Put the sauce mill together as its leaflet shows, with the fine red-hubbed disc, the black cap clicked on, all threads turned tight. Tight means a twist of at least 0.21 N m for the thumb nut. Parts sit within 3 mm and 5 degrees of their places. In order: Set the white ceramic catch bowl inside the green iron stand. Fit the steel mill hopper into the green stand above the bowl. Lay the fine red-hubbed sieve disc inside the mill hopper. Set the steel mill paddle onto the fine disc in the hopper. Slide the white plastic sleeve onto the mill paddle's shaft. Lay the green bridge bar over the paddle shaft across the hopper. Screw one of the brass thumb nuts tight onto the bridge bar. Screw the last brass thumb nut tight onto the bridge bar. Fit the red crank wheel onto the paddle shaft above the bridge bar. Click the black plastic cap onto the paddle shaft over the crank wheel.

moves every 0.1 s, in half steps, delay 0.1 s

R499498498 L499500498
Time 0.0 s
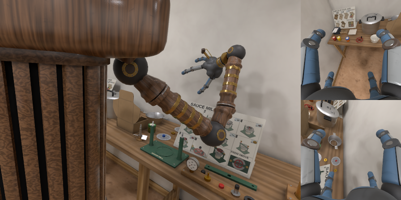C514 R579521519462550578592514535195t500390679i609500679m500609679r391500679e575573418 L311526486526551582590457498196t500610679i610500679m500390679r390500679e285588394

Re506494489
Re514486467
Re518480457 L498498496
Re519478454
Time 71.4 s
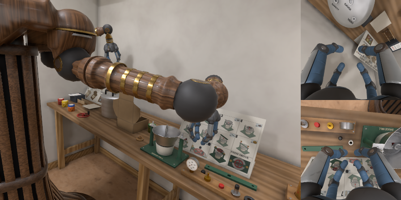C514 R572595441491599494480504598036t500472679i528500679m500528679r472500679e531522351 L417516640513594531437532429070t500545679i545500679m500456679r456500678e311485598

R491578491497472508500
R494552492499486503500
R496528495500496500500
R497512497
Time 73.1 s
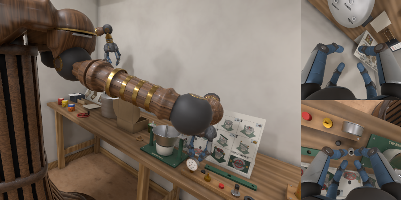C514 R569614439487599490462504592036t500472679i528500679m500528679r472500679e530532353 L417517640513594531437532429070t500545679i545500679m500456679r456500678e311485598

R494526496
R497518497
R497512499500498500500
hold
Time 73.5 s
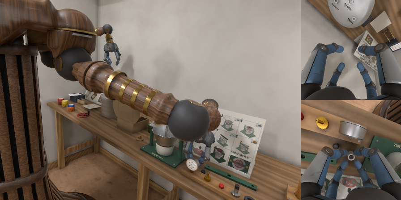C514 R568620438487599490462504593036t500472679i528500679m500528679r472500679e529536353 L417517640513594531437532429070t500545679i545500679m500456679r456500678e311485598

R499500498
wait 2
Rt500502500i498500500m500498500r503500500
Rt500505500i496500500m500496500r505500500
Ri496500500m500496500
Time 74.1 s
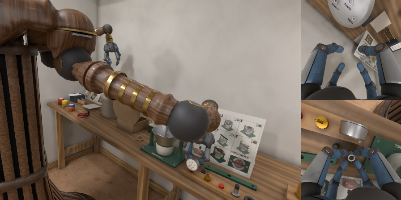C514 R568621438487599490461504592034t500473679i527500679m500527679r473500679e529536353 L417517640513594531437532429070t500545679i545500679m500456679r456500678e311485598

Rt500501500i499500500m500499500r502500500
Rt500503498i494500497m500494497r506500497
Rt500501500i498500500m500498500r501500500
Rt500502499i497500499m500497499r504500498
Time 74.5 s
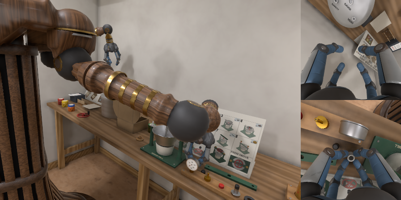C514 R568621438487599490461504592026t500477678i523500677m500523677r479500678e529536353 L417517640513594531437532429070t500545679i545500679m500456679r456500678e311485598

Rt500505498i493500497m500494497r507500497
Rt500509495i487500493m500487493r513500493
Rt500508496m500489494
Rr512500494
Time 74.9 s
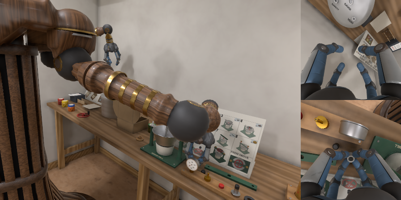C514 R568621438487599490461504592019t500480677i520500677m500519676r481500677e529536353 L417517640513594531437532429070t500545679i545500679m500456679r456500678e311485598

R503500501505500496500i490500495m500491496e499498498
R508500503507500490500
R512500501508502490500
R513502500510502489500
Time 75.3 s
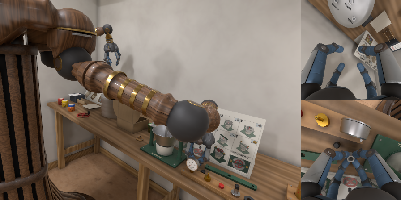C514 R569622439492599493462503592019t500480677i520500677m500519676r481500677e528536352 L417517640513594531437532429070t500545679i545500679m500456679r456500678e311485598

R512502503509500487500
R511502504508500490500
R504502500506500493500i491499496m501491495r511500494
R502502499
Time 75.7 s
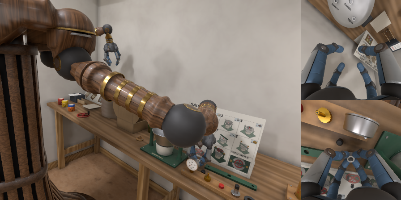C514 R572622439499600500462500593019t500480677i520501676m499519677r481500677e526538348 L417517640513594531437532429070t500545679i545500679m500456679r456500678e311485598

hold
hold
Rt500505498i492498497m502492496
Ri493498497m502493496
Rr510501495
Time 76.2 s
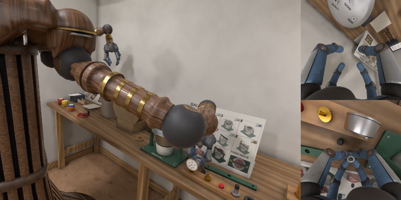C514 R573622440500600500462500593019t500480677i520500676m499519676r481500677e525538347 L417517640513594531437532429070t500545679i545500679m500456679r456500678e311485598

Rm501493497
Rt500505498
hold
hold
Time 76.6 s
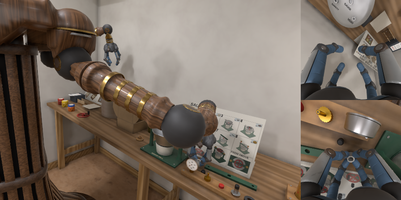C514 R573621440500600500462500593019t500480677i520500677m500519677r481500677e525538347 L417517640513594531437532429070t500545679i545500679m500456679r456500678e311485598

R499500498
hold
hold
hold
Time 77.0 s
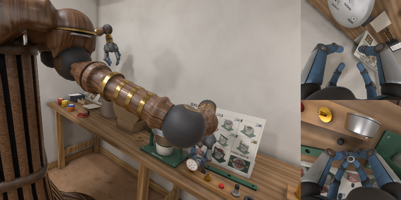C514 R573621439500600500462500593019t500480677i520500677m500519677r481500677e525538347 L417517640513594531437532429070t500545679i545500679m500456679r456500678e311485598

R499498498
hold
hold
hold
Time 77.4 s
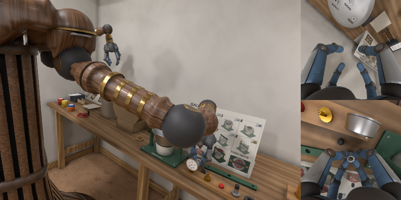C514 R573621439500600500462500593019t500480677i520500677m500519677r481500677e525538347 L417517640513594531437532429070t500545679i545500679m500456679r456500678e311485598

Rt500503498i495499498m501495497r507500496
Rt500501499i499500499m500499499r502500499
Rt500499500i501500500m500501500r499500500
Rt500499500i501500500m500501500r498500500
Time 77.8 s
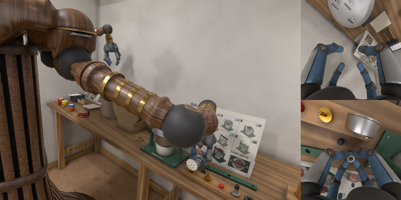C514 R573621439500600500462500593020t500480677i521500677m500519677r481500677e525538347 L417517640513594531437532429070t500545679i545500679m500456679r456500678e311485598

Rt500498500i502500500m500502500r498500500
Rt500497500i502500500m500503500r498500500
Rt500497500i503500500m500503500r497500500
Rt500497500m500503500r496500500
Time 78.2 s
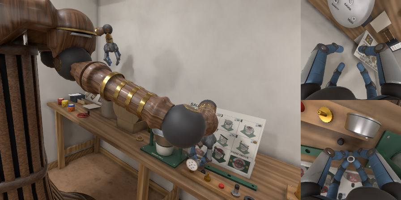C514 R573621439500600500462500593025t500477677i523500677m500522677r479500678e525538347 L417517640513594531437532429070t500545679i545500679m500456679r456500678e311485598

Rt500497501i503500501m500504501r495500501
Rt500497501i503500501
Rm500503502
Ri502500501r498500501
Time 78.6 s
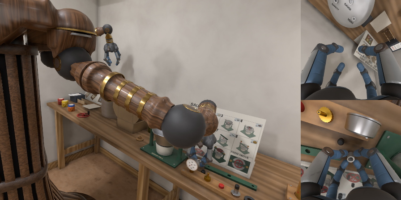C514 R573621439500600500462500593033t500473678i526500678m500526678r474500678e525538347 L417517640513594531437532429070t500545679i545500679m500456679r456500678e311485598

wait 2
R498492501
R499484503
R502470504
R503458503
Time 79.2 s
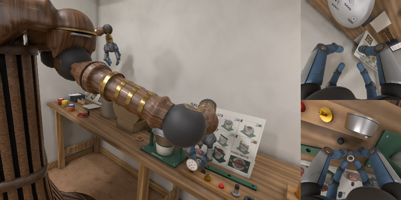C514 R573620440500600500462500593035t500472679i527500679m500528679r472500679e525537347 L417517640513594531437532429070t500545679i545500679m500456679r456500678e311485598

R505460502
R503474501
R500486500
hold
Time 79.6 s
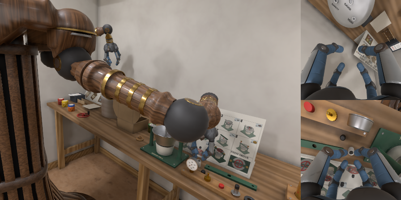C514 R574612441500600500462500593035t500472678i527500679m500528679r472500679e526534347 L417517640513594531437532429070t500545679i545500679m500456679r456500678e311485598

hold
hold
R497506497t500498500i502500500m500502500r498500500
R495516498
R495528498i502500500
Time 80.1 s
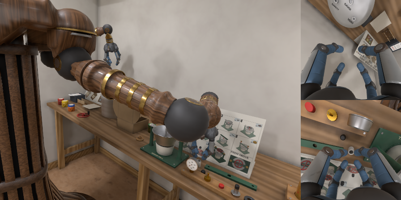C514 R574613440500600500462500593037t500472678i528500679m500528679r472500679e526534347 L417517640513594531437532429070t500545679i545500679m500456679r456500678e311485598

R497534497e502512510
R499532498
R499526498500500500500
R497518499
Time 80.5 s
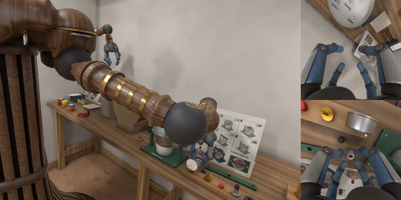C514 R573619440500600500462500593039t500471678i529500679m500529679r470500679e526537348 L417517640513594531437532429070t500545679i545500679m500456679r456500678e311485598

R497512499
hold
hold
hold
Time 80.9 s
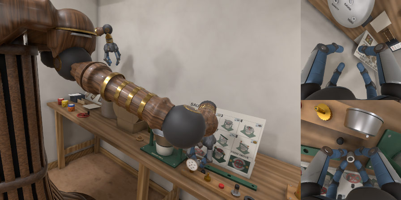C514 R573623440500600500462500593039t500471678i530500679m500529679r470500679e525538348 L417517640513594531437532429070t500545679i545500679m500456679r456500678e311485598

hold
Rt500502500i497500500m500497500r503500500
Rt500504500i495500500m500495500r505500500
Rt500504500m500495500r505500500
Rt500504500i495500500m500494500r506500500
Rt500504500i495500500m500494500r506500500
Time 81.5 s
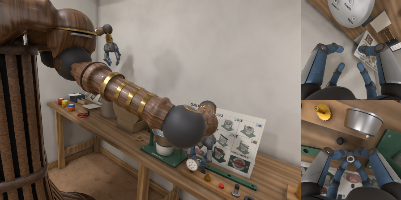C514 R573622440500600500462500593031t500474679i525500679m500525679r475500679e525538348 L417517640513594531437532429070t500545679i545500679m500456679r456500678e311485598

Rt500504501i495500500m500494500r506500500
Rt500504501i495500500m500494500r506500500
Rt500505500i495500500m500494500r506500500
Rt500502499i499500499m500498499r502500499
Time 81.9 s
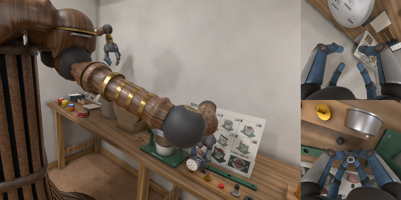C514 R573622440500600500462500593021t500479680i521500679m500519680r480500680e525538348 L417517640513594531437532429070t500545679i545500679m500456679r456500678e311485598

Rt500504497i494500496m500494496r506500496
Rt500507496i490500494m500489494r511500494
Rt500509495i487500493m500487492r513500492
Rt500508496m500488493r513500493
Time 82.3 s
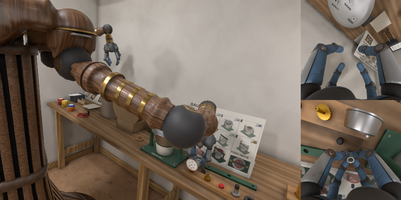C514 R573622440500600500462500593018t500480679i519500678m500518679r482500679e525538348 L417517640513594531437532429070t500545679i545500679m500456679r456500678e311485598

hold
hold
R499486498i489499495m501489494r512501494
R499470498
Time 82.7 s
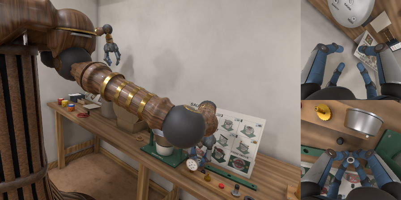C514 R573622440500600500462500593018t500480679i519500678m500517678r482500679e525538348 L417517640513594531437532429070t500545679i545500679m500456679r456500678e311485598

R496446500
R495422502
R489400505e513446499
R480388509501502502500e513440500
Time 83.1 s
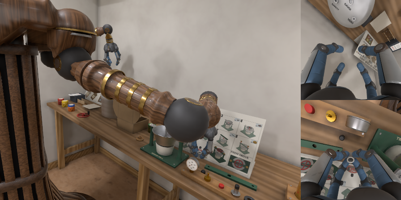C514 R572608441500600500462500593018t500480679i519500678m500517678r482500679e526533347 L417517640513594531437532429070t500545679i545500679m500456679r456500678e311485598

R468386517e513444505
R457392522e514450511
R444404528498502501500e515452513
R432420533e515460519
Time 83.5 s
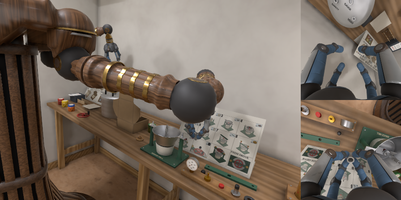C514 R565584445500600500463500593018t500480679i519500678m500517678r482500679e528521346 L417517640513594531437532429070t500545679i545500679m500456679r456500678e311485598

R418436542e517472527
R408448549501502502500e519474531
R402466551e522484543
R405482548e522494543
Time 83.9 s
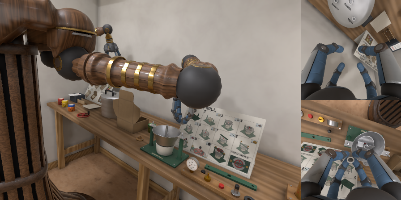C514 R546571455501600500465500594018t500480679i519500678m500517678r482500679e531513351 L417517640513594531437532429070t500545679i545500679m500456679r456500678e311485598

R424508537e517508538
R447528524e512518532
R471532513
R489526505
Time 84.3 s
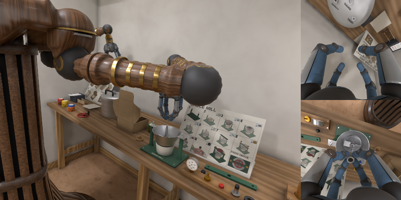C514 R532574462500600500465500594018t500480679i519500678m500517678r482500679e535513358 L417517640513594531437532429070t500545679i545500679m500456679r456500678e311485598

R496516500
hold
hold
hold
hold
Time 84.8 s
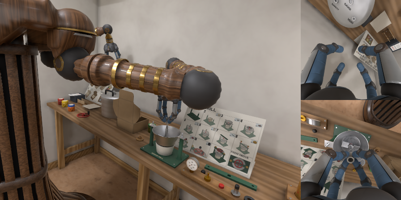C514 R531577463500600500465500594018t500480679i519500678m500517678r482500679e535516359 L417517640513594531437532429070t500545679i545500679m500456679r456500678e311485598

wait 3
R499500498
R499504498
R498508496i488499494m501490495r512502494
R498510496
R499510498
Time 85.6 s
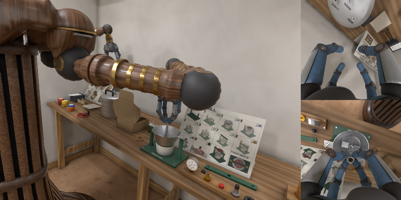C514 R531578463500600500465500594018t500480679i519500678m500517678r482500679e535516359 L417517640513594531437532429070t500545679i545500679m500456679r456500678e311485598

R499510498
R499510498
R499510498
R499510498
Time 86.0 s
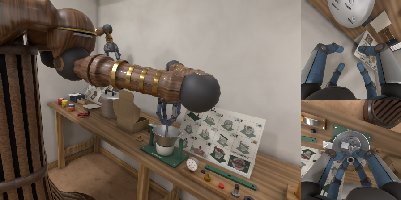C514 R531580463500600500465500594018t500480679i519500678m500518679r482500679e535518359 L417517640513594531437532429070t500545679i545500679m500456679r456500678e311485598

R498510496
R498510496
R499510498
R499510498
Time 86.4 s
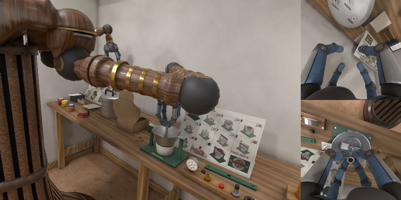C514 R531583463500600500465500594018t500480679i519500678m500518679r482501679e535520359 L417517640513594531437532429070t500545679i545500679m500456679r456500678e311485598

R499510498
R499510498
R499510498
R499510498
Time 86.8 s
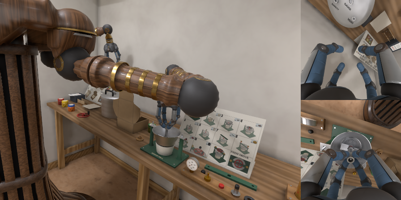C514 R531585463500600500465500594018t500480679i519500678m500518679r482501679e535521359 L417517640513594531437532429070t500545679i545500679m500456679r456500678e311485598

R499510498e501502502
R499510498e502498504
R499510498
R498510496
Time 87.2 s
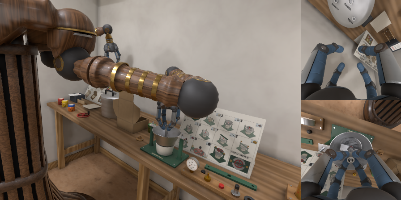C514 R531588463500600500465500594018t500480679i519500678m500518679r482501679e535522359 L417517640513594531437532429070t500545679i545500679m500456679r456500678e311485598

R498508496
R499510498
R499510498
R497510499
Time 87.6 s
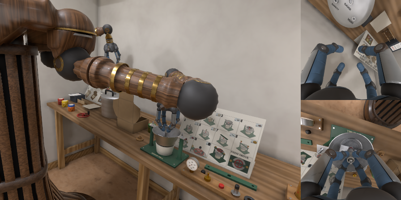C514 R531590463500600500465500594018t500480679i519500678m500518679r482501679e534523358 L417517640513594531437532429070t500545679i545500679m500456679r456500678e311485598

R497510499
R499510498
R499510498
R499510498
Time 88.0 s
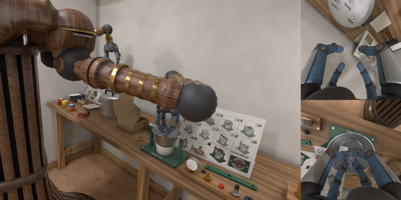C514 R531593463500600500465500594018t500480679i519500678m500518679r482501679e534525358 L417517640513594531437532429070t500545679i545500679m500456679r456500678e311485598

R499510498
R499510498
R499510498r513500493
R499508498
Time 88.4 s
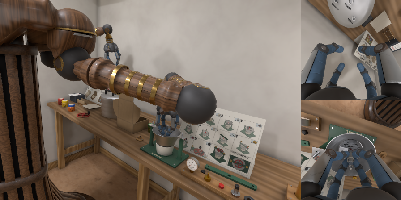C514 R531595463500600500465500594018t500480679i519500678m500518679r482501679e534526359 L417517640513594531437532429070t500545679i545500679m500456679r456500678e311485598

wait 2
Rt500505498i493499496m501494497r508501496
Rt500501500i499500500m500499500r501500500
Rt500499500i501500500m500501500r499500500
Rt500498500i501500500m500501500r498500500
Rt500498499i502500499m500502499r498500499
Rt500497500i503500500m500503500r498500500
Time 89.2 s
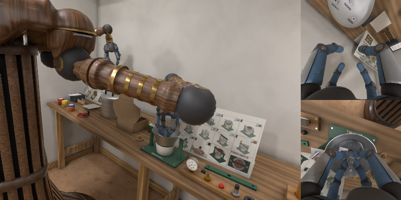C514 R531596463500600500465500594021t500479679i521500679m500519679r480500679e534527359 L417517640513594531437532429070t500545679i545500679m500456679r456500678e311485598

Rt500494500i507500500m500508500r492500500
Rt500495500r493500500
Rt500497500i504500500
hold
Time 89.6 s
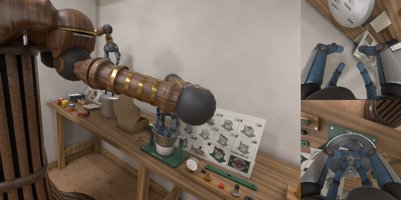C514 R531596463500600500465500594032t500473679i526500678m500525679r475500679e534527359 L417517640513594531437532429070t500545679i545500679m500456679r456500678e311485598

hold
hold
R498488496
R498474496
R499460498
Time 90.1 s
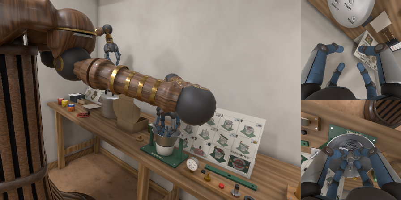C514 R531595463500600500465500594035t500472679i527500679m500527679r473500679e534526358 L417517640513594531437532429070t500545679i545500679m500456679r456500678e311485598

R499450498
R499446498e507466506
R501446497e506462504
R506446495
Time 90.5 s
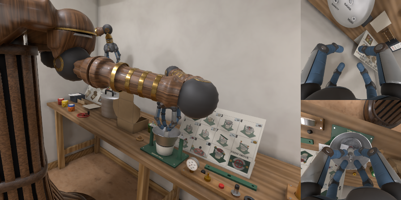C514 R531585463500600500465500594035t500472679i527500679m500527679r473500679e535521358 L417517640513594531437532429070t500545679i545500679m500456679r456500678e311485598

R517448488500498500500
R539462475500490500500
R560482464500480500500t500497500i503500500m500503500r497500500
R580502453500464500500t500491500i509500500m500509500r491500500
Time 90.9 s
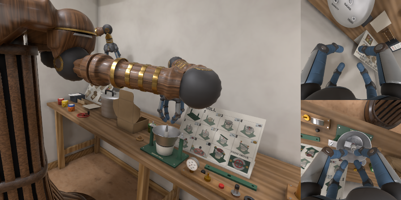C514 R535575460500600500462500592035t500472679i527500679m500527679r473500679e534514356 L417517640513594531437532429070t500545679i545500679m500456679r456500678e311485598

R594516446500452500500t500487500i513500500m500513500r487500500e482504466
R599526442500450500500e483504468
R599532442499448498500e486508474
R598536444499446498500e490514483
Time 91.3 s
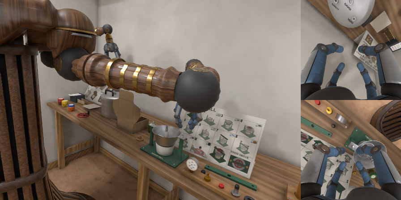C514 R555577449499600500434499575058t500461679i538500678m500538679r462500678e530515348 L417517640513594531437532429070t500545679i545500679m500456679r456500678e311485598

R598538444501446497500e491516491
R596544445501448497500e496514495
R594550446500448496500e497516499
R589558449500446496500e504522509
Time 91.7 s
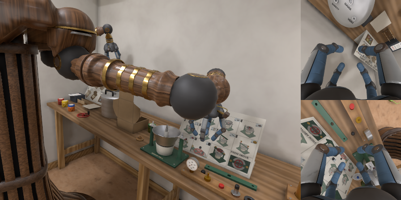C514 R577586437498600500409498542062t500459679i541500679m500541679r459500679e528518345 L417516640513594531437532429070t500545679i545500679m500456679r456500678e311485598

R588558451500448496500e507518515
R579570455498450496500
R566574461498452496500
R547578472501466497500
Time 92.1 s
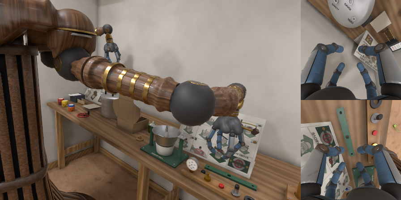C514 R596600426499600500400499503062t500459679i541500679m500541679r459500679e529523347 L417516640513594531437532429070t500545679i545500679m500456679r456500678e311485598

R529570482501480497500
R512550492498490496500e501522513
R502528499500496496500e504508509
R498514501
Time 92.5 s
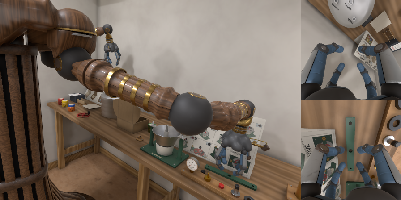C514 R604615422499600500401499484062t500459679i541500679m500541679r459500679e529530350 L417516639513594531437532429070t500545679i545500679m500456679r456500678e311485598

hold
hold
R499500498
hold
